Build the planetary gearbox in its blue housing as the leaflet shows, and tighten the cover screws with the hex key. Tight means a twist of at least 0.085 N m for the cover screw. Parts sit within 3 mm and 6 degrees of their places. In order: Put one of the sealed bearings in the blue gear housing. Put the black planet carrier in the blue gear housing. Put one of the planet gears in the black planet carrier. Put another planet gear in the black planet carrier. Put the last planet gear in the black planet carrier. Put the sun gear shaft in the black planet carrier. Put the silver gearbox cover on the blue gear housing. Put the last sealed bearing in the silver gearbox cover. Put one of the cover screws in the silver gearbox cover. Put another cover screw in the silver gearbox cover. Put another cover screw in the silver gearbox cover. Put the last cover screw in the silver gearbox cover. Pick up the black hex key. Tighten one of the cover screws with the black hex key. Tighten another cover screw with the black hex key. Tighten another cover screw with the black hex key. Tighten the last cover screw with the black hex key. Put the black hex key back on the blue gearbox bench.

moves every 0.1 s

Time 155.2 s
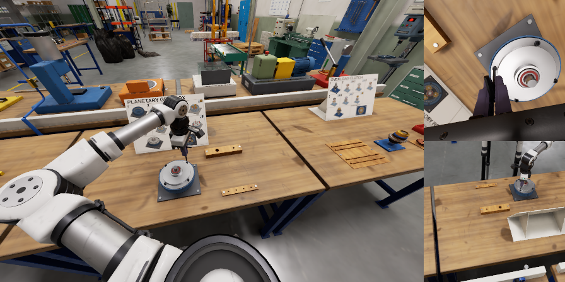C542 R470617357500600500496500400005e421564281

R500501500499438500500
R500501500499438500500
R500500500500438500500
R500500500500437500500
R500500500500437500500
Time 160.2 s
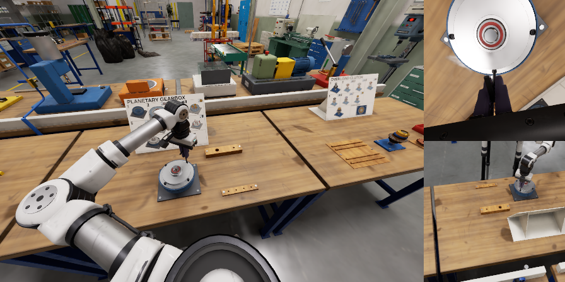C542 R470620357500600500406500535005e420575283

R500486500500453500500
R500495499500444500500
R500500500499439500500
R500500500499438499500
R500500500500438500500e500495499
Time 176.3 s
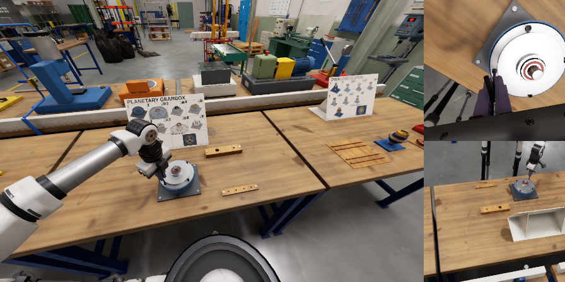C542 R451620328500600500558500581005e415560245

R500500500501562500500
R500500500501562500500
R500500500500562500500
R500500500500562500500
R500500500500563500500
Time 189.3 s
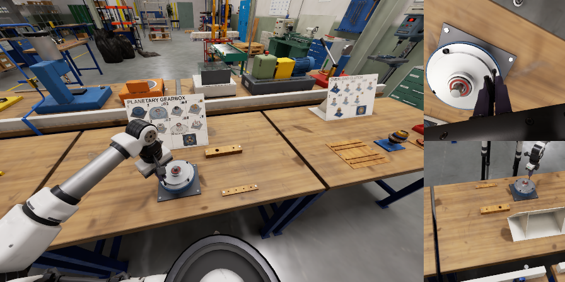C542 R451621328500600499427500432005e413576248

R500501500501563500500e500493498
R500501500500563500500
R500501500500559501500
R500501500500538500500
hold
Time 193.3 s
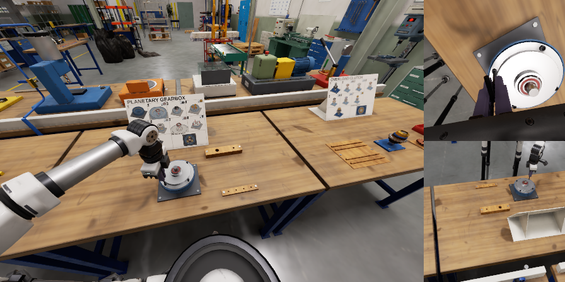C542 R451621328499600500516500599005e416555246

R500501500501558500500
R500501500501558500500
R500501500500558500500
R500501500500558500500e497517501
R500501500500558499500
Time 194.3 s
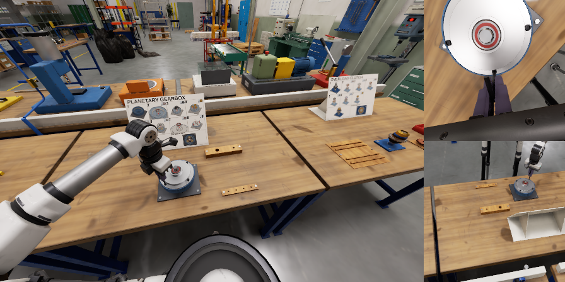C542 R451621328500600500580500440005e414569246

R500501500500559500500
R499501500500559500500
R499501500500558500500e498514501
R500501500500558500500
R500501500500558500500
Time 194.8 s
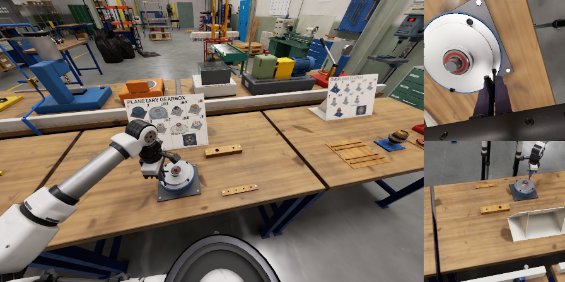C542 R451621328500600500490500400005e413575247

R500501500500557500500
R499501500500550500500
R500501500500542500500
R500501500500538500500e500491498
R500501500501535500500e500486497
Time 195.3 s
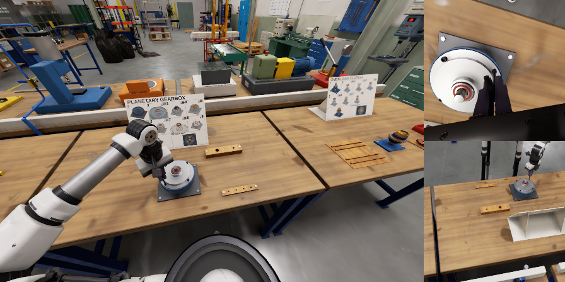C542 R451621328500600499419500441005e413575248

R499501499500523500500
hold
hold
R500501500
R500501500500501501500
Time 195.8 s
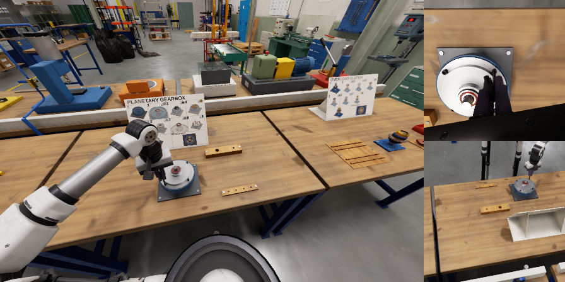C542 R451621328500600500409500459005e413573247

R500501500500510500500
R500501500500519500500
R500501500500523500500
R500501500500522500500
R500501500500515500500
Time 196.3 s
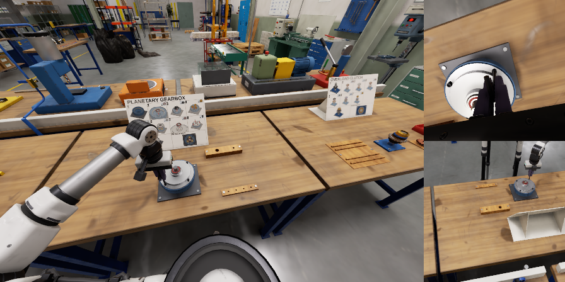C542 R451621328500600500401500490005e413574247

hold
hold
hold
R499492500500486500500
R499485500500470500500
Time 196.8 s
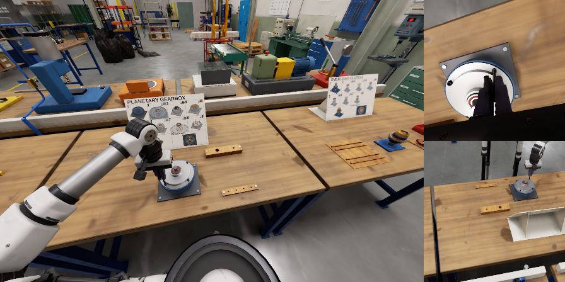C542 R451619328500600500402500479005e413574247

R500488500500458500500
R500497499499452500500
R500502500499450499500
R500503500500452499500
R500508500500462500500
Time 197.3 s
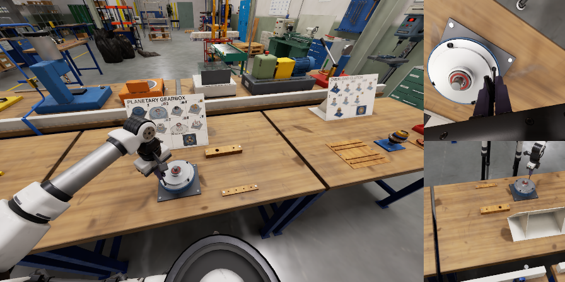C542 R451619328501600500449500414005e414568246

R500512500500475500500
R500510500500488500500
hold
hold
R500501500500512500500
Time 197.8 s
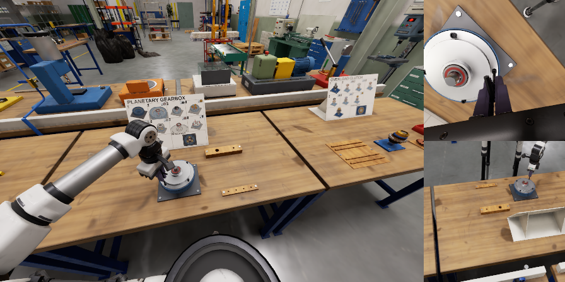C542 R451621328501600500463500407005e414568246

R500501500500524500500
R500501500500530501500
R500501500500528501500
R500501500500519500500
hold
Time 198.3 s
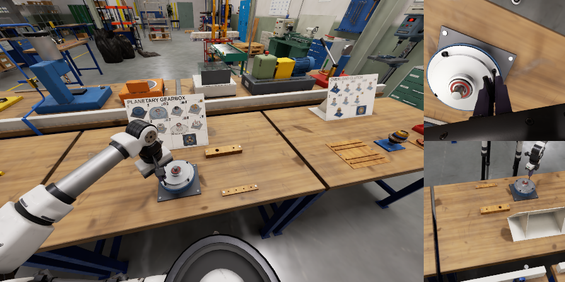C542 R451621328500600500430500429005e413570247

R500501500500503500500
hold
R500501500500500500500
R500501500500494500500
R500500500500488500500
R500495500500490500500
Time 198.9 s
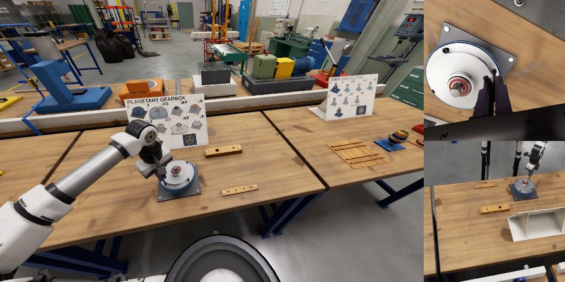C542 R451621328500600500438500422005e414570246

R500489500500492500500
R499485501500477500500
R499486502499457500500
R499488506499446500500
R499490509500444500500
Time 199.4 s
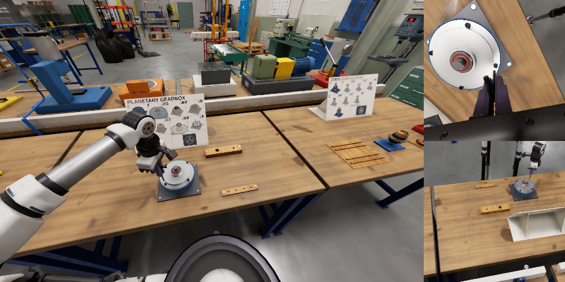C542 R451615330500600500495500400005e414563247

R499493511500443500500
R498495512500443500500
R498497513500444499500
R498498513500444499500
R498498513500443500500
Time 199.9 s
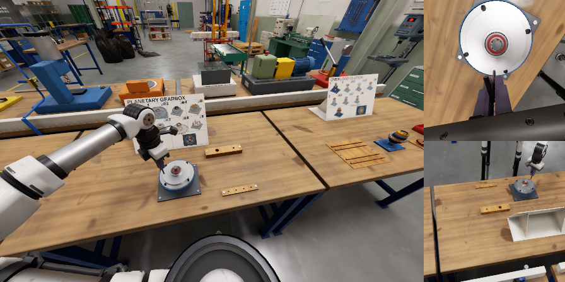C542 R450612336501600500582499443005e417554252

R498498513500443500500
R499498514500444500500e503493512
R498499513499444500500e501500513
R498499513499443500500e503496513
R498499513500443501500e501501512
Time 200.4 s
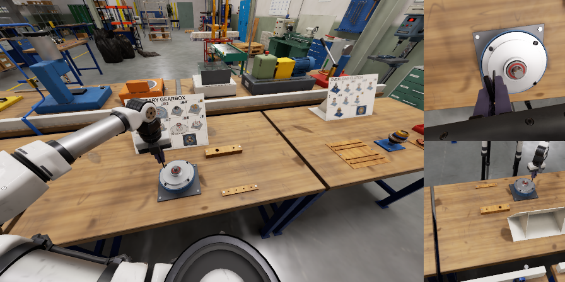C542 R449612343500600500591500541005e419549258

R499498513500443501500e501502512
R499499513500444500500
R498500514500444500500e502500512
R498502513500443500500e501503513
R498505512500443500500e503498511
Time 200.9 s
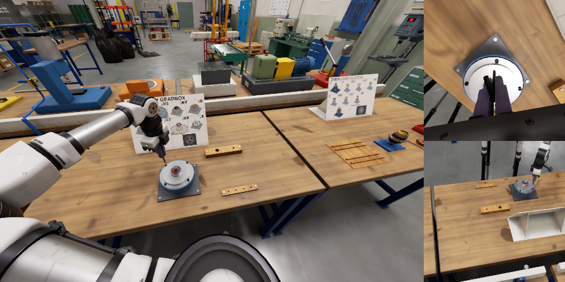C542 R448612350500600500514500599005e419550264

R498508510500444500500e502500510
R499511506500449500500e499508507
R500514503500458500500e498508505
R500511501500475500500
R500506500500490500500
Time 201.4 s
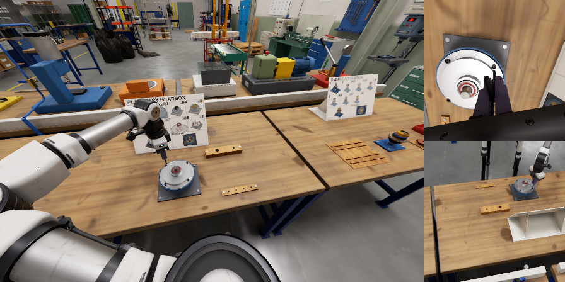C542 R448617353500600500447499585005e419551267

hold
hold
hold
R498502499500506500500
R497504498500510500500
R497505498500508500500
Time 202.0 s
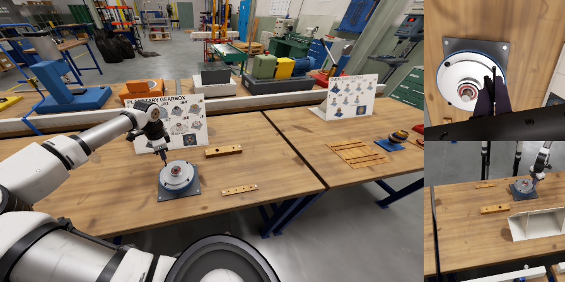C542 R447618352500600500452500588005e419552266

R499504500
R500504500
R501504500
hold
hold
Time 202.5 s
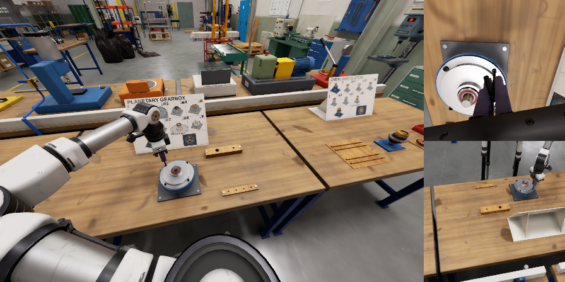C542 R447620352499600501455499589005e419553267

R500501500500525499500
R500501500500550499500
R500501500500561500500
R500501500500562500500
R500501500500563500500e496516500
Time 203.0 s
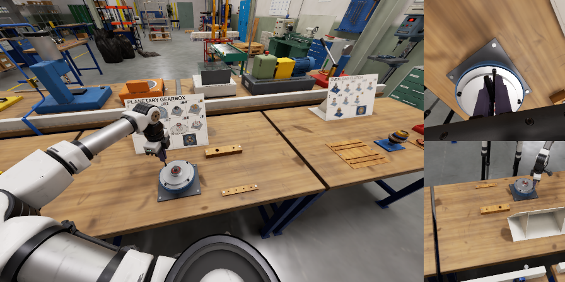C542 R446620352499600500531500595005e418558267

R500501500501563499500
R500501500501562499500
R500501500500562499500
R500501500500562500500
R500501500500563500500
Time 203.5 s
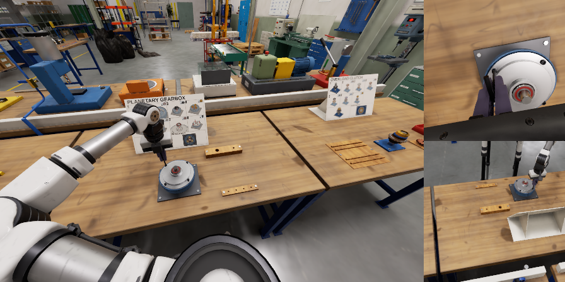C542 R446620352500600500599500514005e416564267

R500501500501563500500
R500501500501562499500
R500501500500562499500
R500501500500562500500e499512502
R500501500500563500500
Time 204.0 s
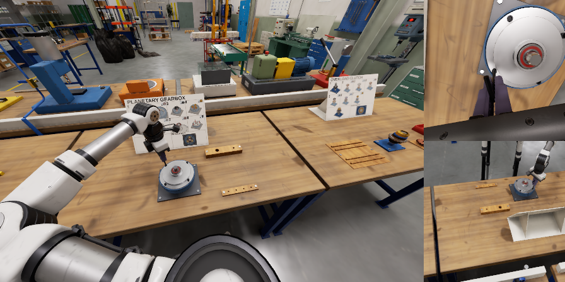C542 R446620352500600500556500417005e416569267

R500501500500563500500
R500501500500562499500
R500501500500562500500
R500501500500562500500
R500501500500563500500
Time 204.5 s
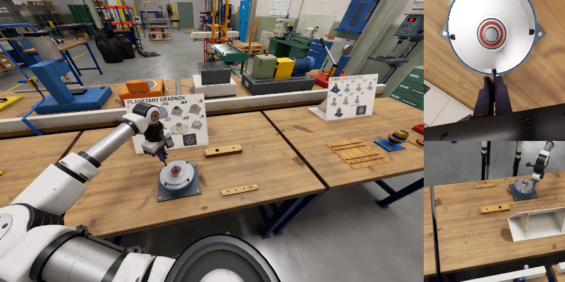C542 R446620352500600500450500414005e416572268

R500501500500563499500
R500501500500562500500
R500501500500562500500
R500501500500558500500e500507501
R500501500500538500500
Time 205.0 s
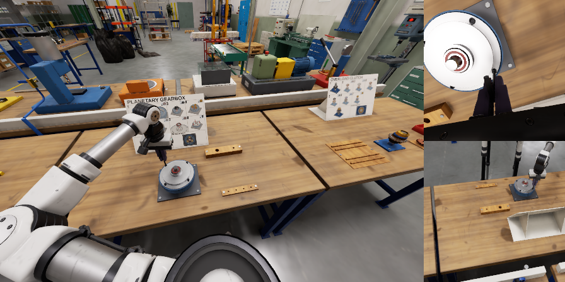C542 R446620352500600500400500505005e416574268

R500501500500515500500
hold
hold
R500492500500485500500
R500484500500469500500
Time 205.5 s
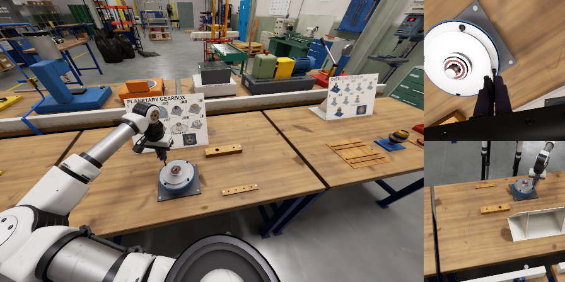C542 R447619352500600500401500512005e416574268

R500486500500454500500
R500494500500444500500
R499500500499439500500
R499501500499438500500
R500501500500438500500
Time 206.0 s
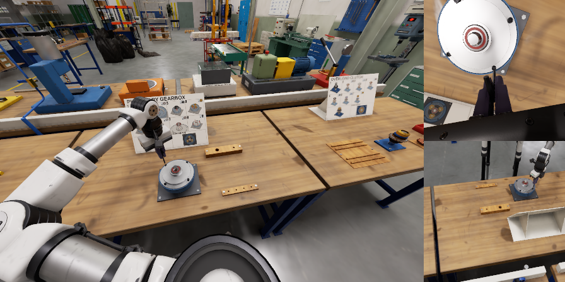C542 R446615352500600499434499425005e416569268

R500501500500438500500
R500500500500438500500e499496498
R500500500500437500500
R500501499500437500500
R500501499500438500500
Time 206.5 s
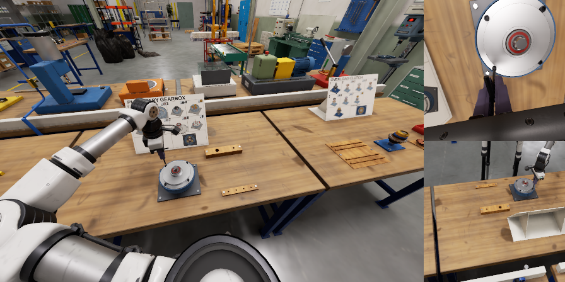C542 R446616352500600500539500408005e416566267

R500500500500438500500
R500500500500438500500
R500500500500438500500
R501501500499438500500
R501501500499437500500
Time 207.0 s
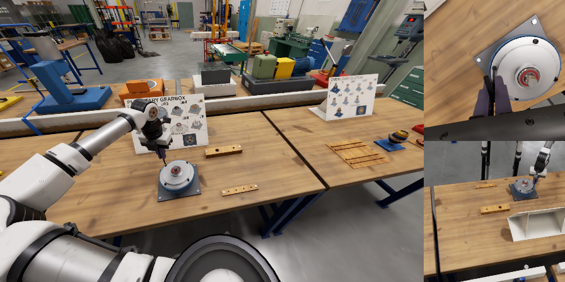C542 R446617352500600500600500494005e417560266

R501501500500437500500
R500500500500438500500
R500500500500438500500
R500500500500438500500
R500501500499438500500
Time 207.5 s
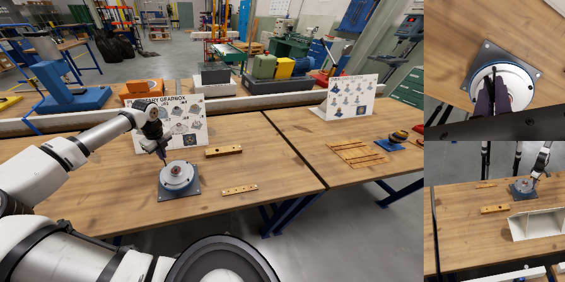C542 R447617352500600501549499587005e419553266

R500501500499437500500
R500501501500440500500e502494501
R500506500500455500500e497509501
R500511500500473500500e496514502
R500509500499487500500
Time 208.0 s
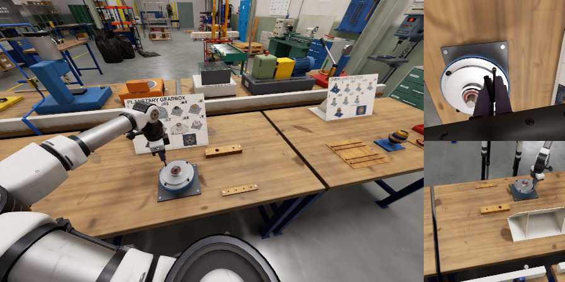C542 R447620352500600500464500593005e419552266

R500504500
hold
hold
R501501500500525500500
R501501500501550500500
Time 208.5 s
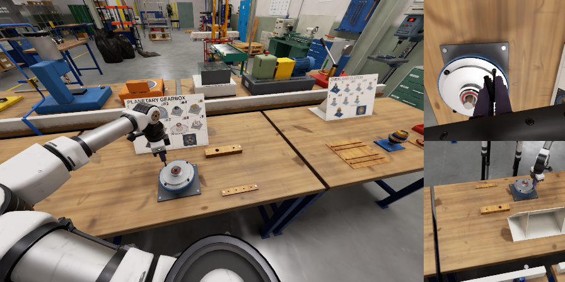C542 R447620352499600500471500596005e419553267

R500501500501561499500
R500501500500562499500
R500501500500563499500
R500501500501562500500
R500501500501562499500e496516499
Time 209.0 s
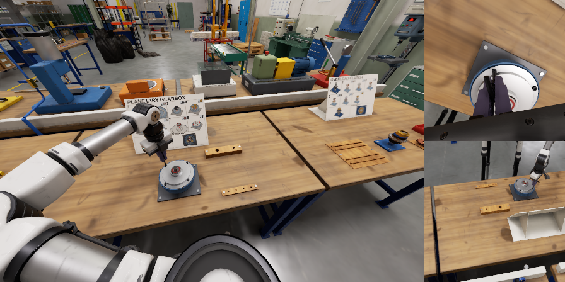C542 R446620352500600500572500569005e417559267

R500501500501562500500
R500501500500562500500
R500501500500562500500
R500501500500562499500
R500501500500562499500
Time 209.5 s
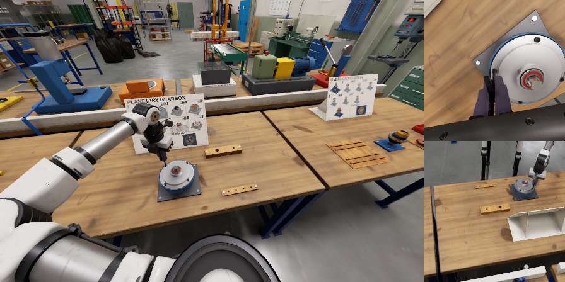C542 R446620352500600500594500466005e416565267

R500501500500562500500
R500501500500561500500
R500501500500561499500
R500501500500562499500e499511501
R500501500501562500500
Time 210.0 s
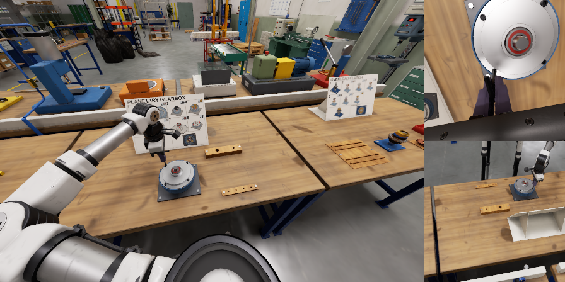C542 R446620352500600500512500401005e416570268

R500501500501562500500
R500501500500562500500
R500501500500562500500
R500501500500561500500
R500501500500561500500
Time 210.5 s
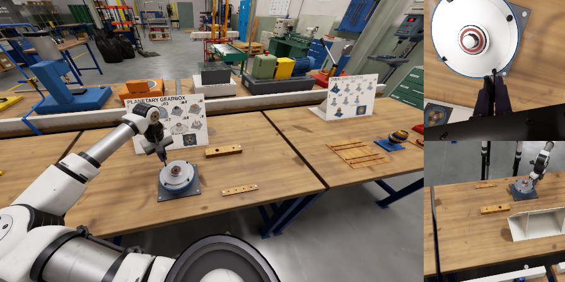C542 R446620352500600500417500445005e416573268

R500501500500562500500
R500501500500558500500e500508502
R500501500500537500500
R500501500500515500500
hold
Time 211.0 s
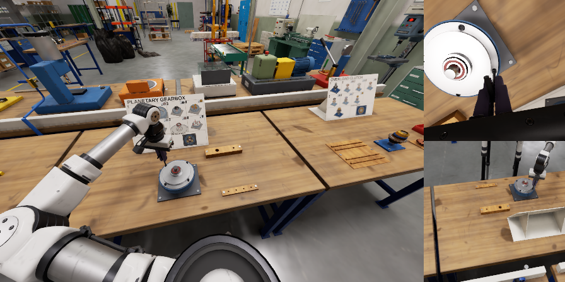C542 R446621352500600500402500519005e416575268

hold
R500492500500485500500
R500484500500469500500
R500486500500453500500
R500495500499444500500
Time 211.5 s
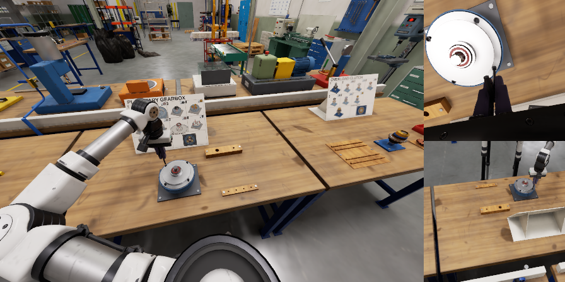C542 R447616352500600500402500480005e416572268

R500500500499439500500
R500500501500438500500
R499500500500437500500
R499501499500437500500
R500501500500438500500
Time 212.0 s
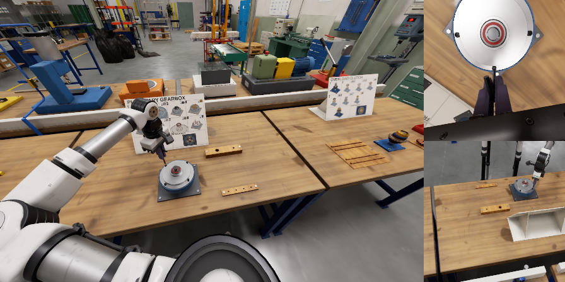C542 R446616352500600500474500403005e416568268

R500500500500438500500
R500500500500438500500
R500501499500438500500
R500501499500438500500
R500501500500437500500
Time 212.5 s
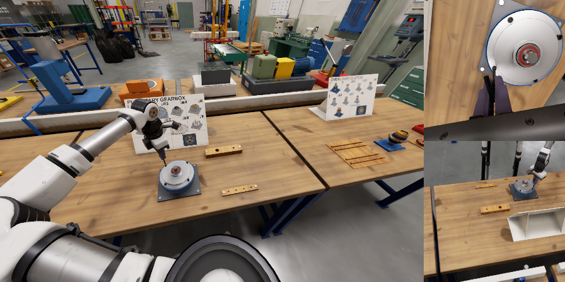C542 R446617352500600500575500434005e417563267

R501500500500437500500
R501500500500438499500
R500500500500438500500
R500501500499438500500e503489501
R501500500499438500500
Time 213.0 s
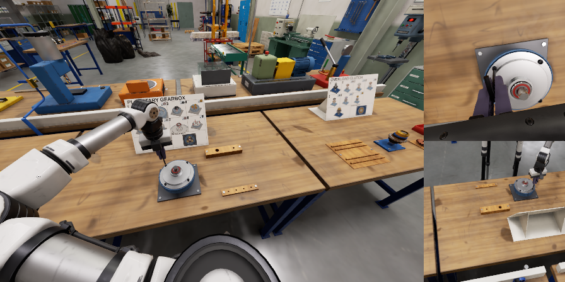C542 R447617352500600500592500539005e418556266

R500501500500437500500
R500500500500437500500
R500500500500438500500
R500501501499438500500e503493502
R501502500499441500500e499504502
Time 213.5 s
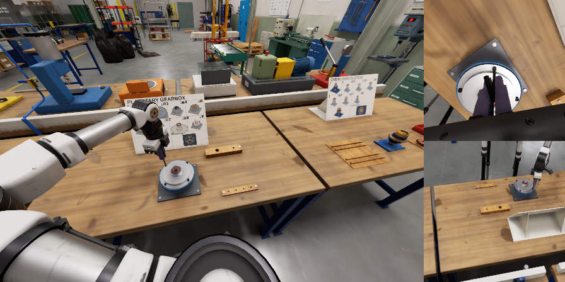C542 R447617352500600500506500600005e420549266

R500507500500455500500
R500511500500472500500
R500509500500487500500
hold
hold
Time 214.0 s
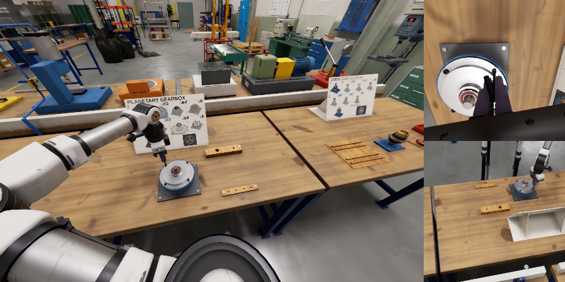C542 R447620352499600500460499592005e420551267

R500501500500525500500
R500501500500549500500
R500501500500561499500
R500501500500562499500e495518499
R500501500501562499500
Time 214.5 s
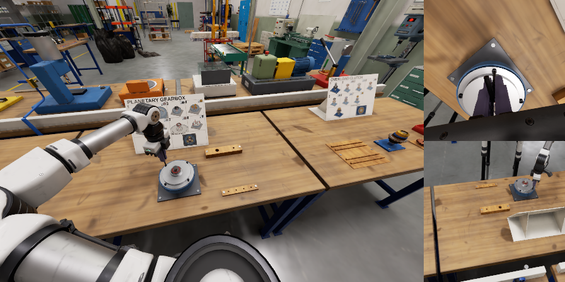C542 R446620352500600500535500594005e418556267

R500501500501562500500
R500501500501562500500
R500501500500562500500
R500501500500562499500
R500501500500562499500
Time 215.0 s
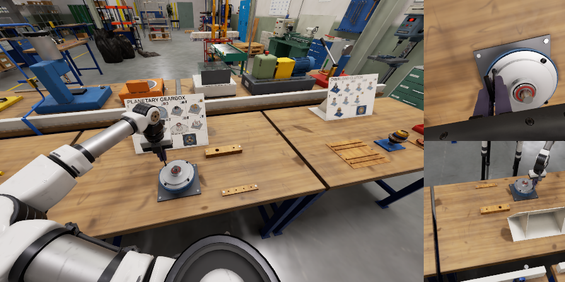C542 R446620352500600500599500510005e417562267

R500501500501561499500
R500501500501561500500
R500501500500562500500
R500501500500562500500
R500501500500562500500e498512502
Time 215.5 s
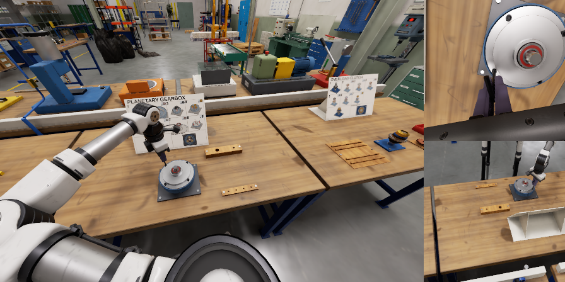C542 R446620352500600500554500416005e416567267

R500501500500562500500
R500501500500562500500
R500501500500561499500
R500501500500561499500
R500501500500562500500
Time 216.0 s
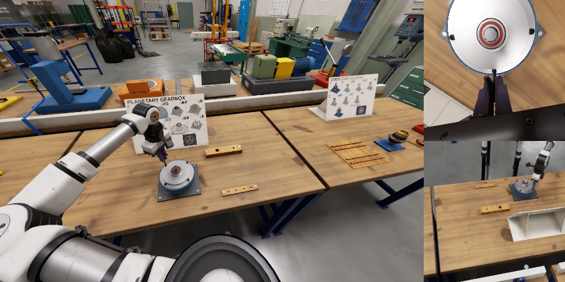C542 R446621352500600500449500414005e416571268

R501501500500562500500
R501501500500561500500
R500501500500561500500
R500501500500558500500
R500501500500538500500
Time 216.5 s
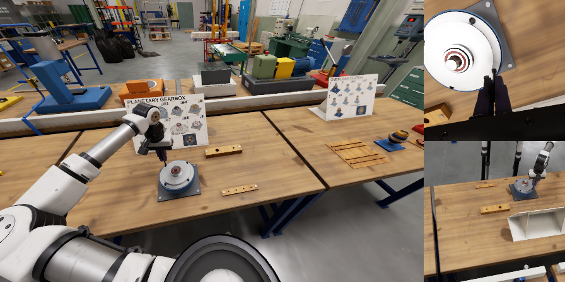C542 R446621352499600500400499505005e416574268

hold
hold
hold
R500492500500485500500
R500484500500469500500e501494502
